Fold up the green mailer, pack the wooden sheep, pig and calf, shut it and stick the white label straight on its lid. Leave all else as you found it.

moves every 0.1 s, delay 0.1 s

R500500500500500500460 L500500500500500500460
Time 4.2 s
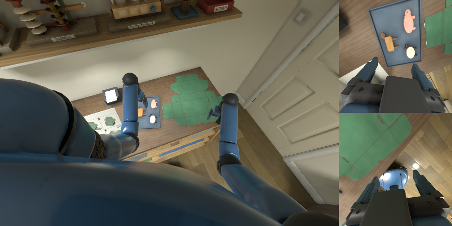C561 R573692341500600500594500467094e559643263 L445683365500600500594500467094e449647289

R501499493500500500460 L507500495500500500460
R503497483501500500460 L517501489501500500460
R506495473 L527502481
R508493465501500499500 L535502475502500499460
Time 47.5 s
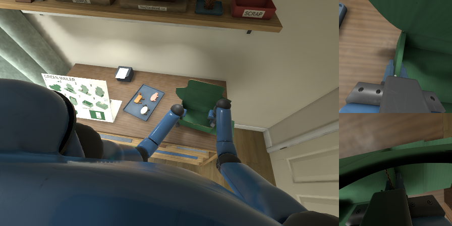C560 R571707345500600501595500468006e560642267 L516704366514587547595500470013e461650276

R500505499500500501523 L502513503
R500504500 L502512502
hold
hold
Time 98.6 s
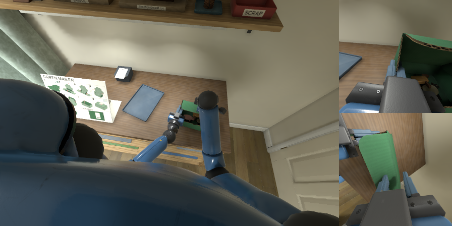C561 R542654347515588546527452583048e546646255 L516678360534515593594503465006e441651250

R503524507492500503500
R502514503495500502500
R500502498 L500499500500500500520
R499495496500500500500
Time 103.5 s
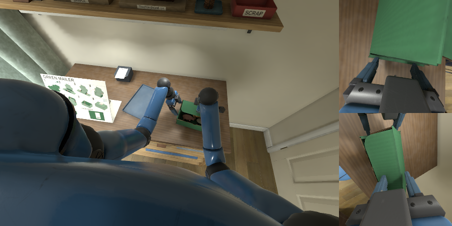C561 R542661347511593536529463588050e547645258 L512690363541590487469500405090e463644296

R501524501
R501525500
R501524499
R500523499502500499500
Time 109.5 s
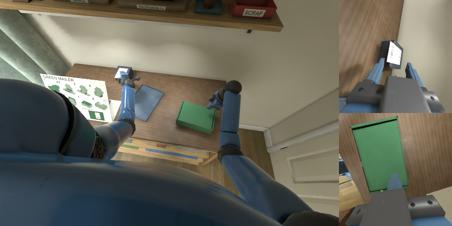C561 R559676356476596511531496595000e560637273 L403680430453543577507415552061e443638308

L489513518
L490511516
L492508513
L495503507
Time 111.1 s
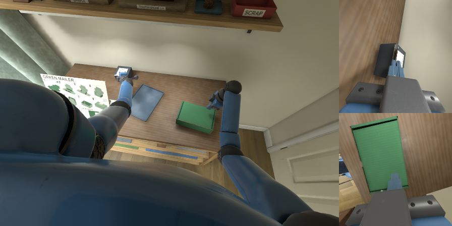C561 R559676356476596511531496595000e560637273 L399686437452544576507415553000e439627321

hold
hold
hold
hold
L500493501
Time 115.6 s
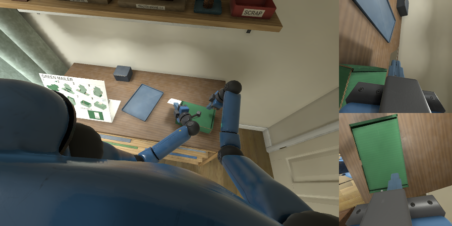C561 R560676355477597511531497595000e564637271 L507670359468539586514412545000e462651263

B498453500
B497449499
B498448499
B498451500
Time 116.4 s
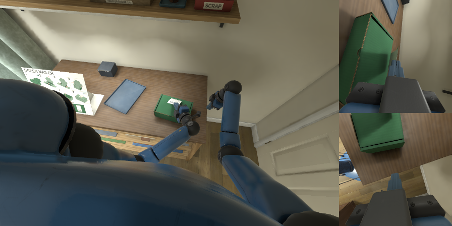C561 R558676356476596512531497595000e559637273 L505670360468538587515412545000e457651265

hold
hold
hold
hold
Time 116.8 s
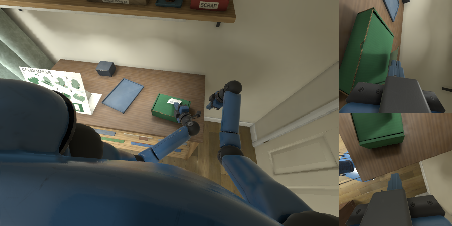C561 R559676356476596511531496595000e560637272 L506670359468539586515412545000e458651265

hold
hold
L503503501 B500500500
R497500501 L502508503
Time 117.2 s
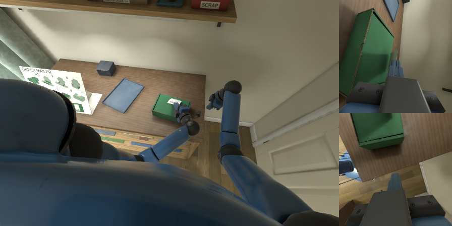C561 R559676356476596511531497595000e560637272 L506670359468539586515412545000e458651264

R486501505500500499500 L500510502
R475502510499500498500 L500510499
R465503514499500498500 L500510496
R459504516499500497500 L498510494
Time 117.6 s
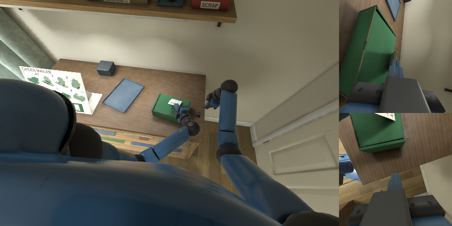C561 R552677359478597511531497595000e556636275 L507674360468539586514412545000e459651265

R456504517499500497500 L498510493
R454504518499500497500 L498511494
R455504518499501497500 L498511496
R455504518500501497500 L498511496
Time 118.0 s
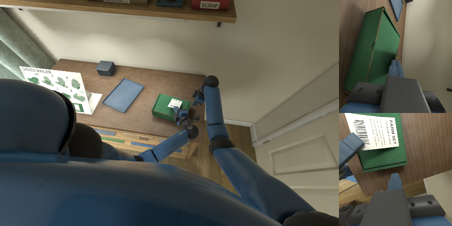C561 R532679366483598509531497595000e547630283 L506679357468539587515412545000e457651264

R456504518500500497500 L499511496
R459505516499500498500 L499511497
R467509513499500498500 L499509498
R477514509 L500507499
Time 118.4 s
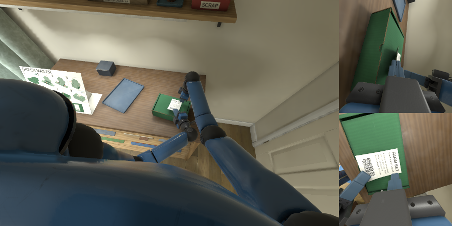C561 R513682374487599507532497595000e537619292 L505684356468539586514412545000e457651263

R489515505 L500504499
R496514501 L500500500500500500516
R499512500 L501496501
R500509500 L501493503
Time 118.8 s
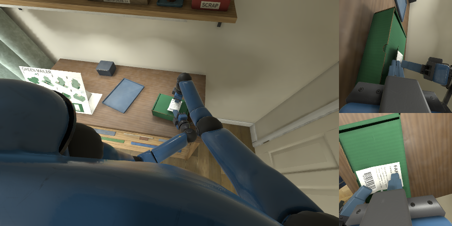C561 R509688376488599507531497595000e535615295 L505685356468539586515412545000e457651263

hold
L501498500
R500508500 L498495492
R500507499 L492490484
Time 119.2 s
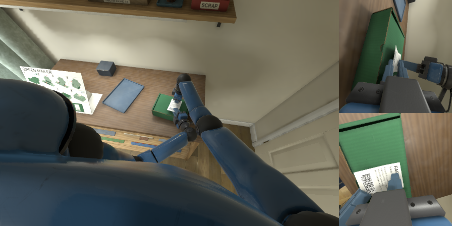C561 R509688376488599508531496595000e534614296 L505683357468538587515412545016e457652264

R499500496 L482488485500502500500
R497493492 L473487492500504500500
R494492485 L464488499500506500500
R493496479 L458489504501508500500
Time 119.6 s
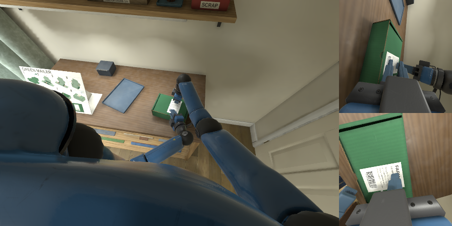C561 R508687374488599507531497595000e534617293 L498678350471539587516412545016e447652257

R495504480 L456489507501508500500
R497508487 L456489508500508501540
R499509495 L456490508500508501540
R500509500 L458491508500508500540
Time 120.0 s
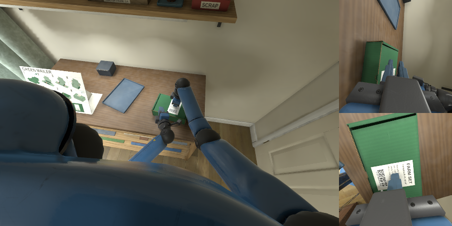C561 R506688367488599508531496595000e535626286 L480674353482539590521412542016e434649243

L465493507501507500540
R500506499 L474495506501505500530
R499498496 L486497505
R497490490
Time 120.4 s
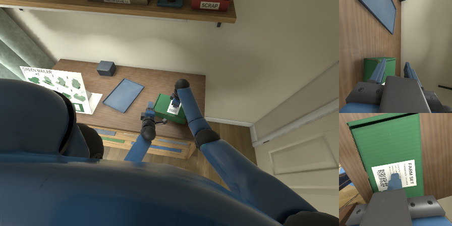C561 R506688367488599508531496595000e535627285 L463670356492538592526412539056e437645228

R494486483
R492490477
R494502482
R497514491
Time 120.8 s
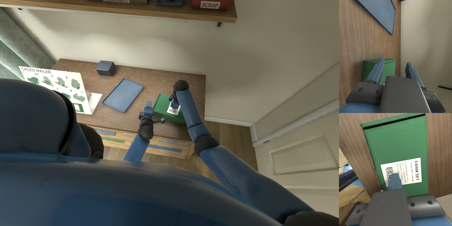C561 R503684359488599508531496595000e535632278 L463670356491538592526412539060e437645228

R499516498
R500512500
R500507501
hold
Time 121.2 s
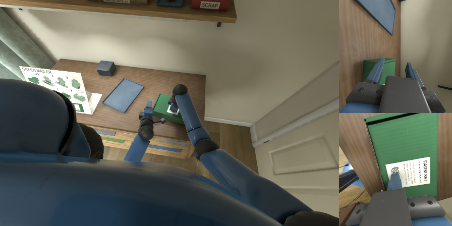C561 R503689358488599508531497595000e535633277 L463670356491538592526412539060e437645228

hold
hold
hold
hold
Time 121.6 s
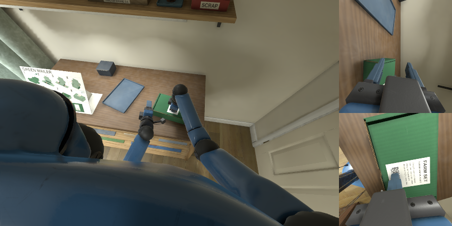C561 R503689358488599508532496595000e535632278 L463670356491538592526412539060e437645229

hold
L499500502
hold
hold
hold
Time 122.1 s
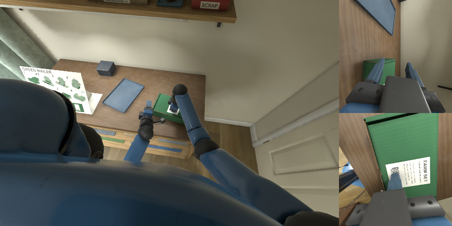C561 R503689358488599508532496595000e535632278 L463670356491538592526412539060e437645229

R501494500 L498499503
R502481499500500501540 L496497505
R511470494502500502540 L494494505
R522469485503500503540 L492492504
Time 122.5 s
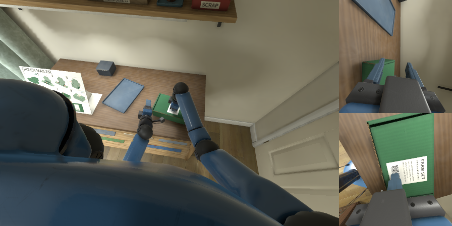C561 R504683357487599508532496595000e535633276 L461669357491538592526412539060e438645227

R531475478504500504540 L491490504
R536481475505499505540 L490489506
R538485475505499506540 L489489507
R538485476505500506500 L489490508
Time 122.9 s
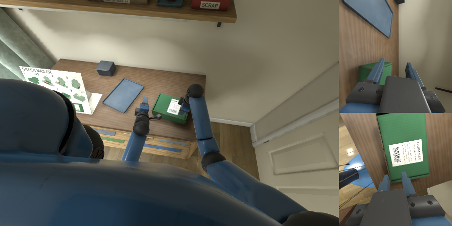C561 R517673348480597515531492595042e543641267 L457665360492538592526412539060e442646228

R537485476505500505500 L490491508
R537485475505499505500 L490491506
R536486475505499505500 L492492504
R534486477504500505500 L494493503
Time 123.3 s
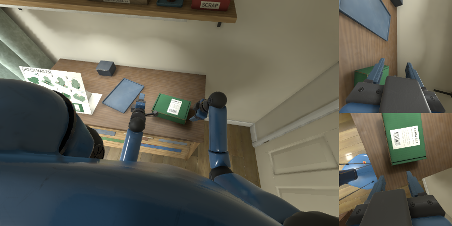C561 R536666336471593523532486594060e552648251 L453660363492538592526412539060e446647230

R527489482503500503500 L495495503
R518493488502500502500 L496497503
R508497495501500501500
hold
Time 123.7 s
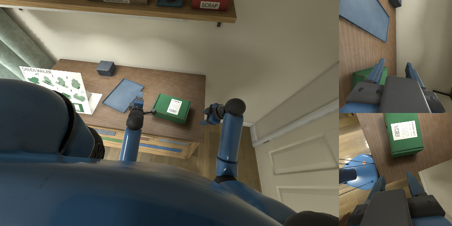C561 R544662330467591527533484593060e555649246 L451659364491538592526412539060e447647231

R500500500 L499500500
hold
hold
hold
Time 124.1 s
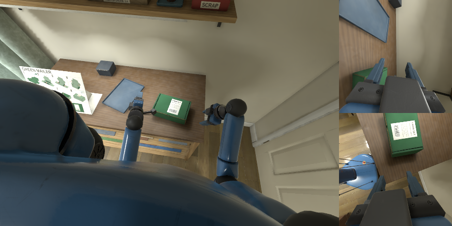C561 R544662330468591527532484593060e555649246 L451659364491538592526412539060e447647231

L501499499
hold
L500500499
hold
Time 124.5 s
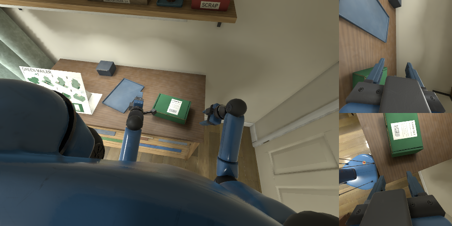C561 R544662330468591527532484593060e555649246 L451659363491538592526412539060e447647231

hold
hold
hold
hold
